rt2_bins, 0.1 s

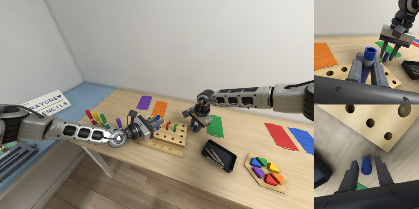R 505 -174 36, 0 0 -100, 84 55 0, 32. L 466 23 128, 66 -73 -16, -74 -67 0, 17. Base. Head 5 40. Camera 125 7 514, 76 6 -64, 8 -100 0

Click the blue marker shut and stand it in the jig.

0 128 128 128 126 128 128 254 128 128 128 128 128 128 255 128 128 128 128 128
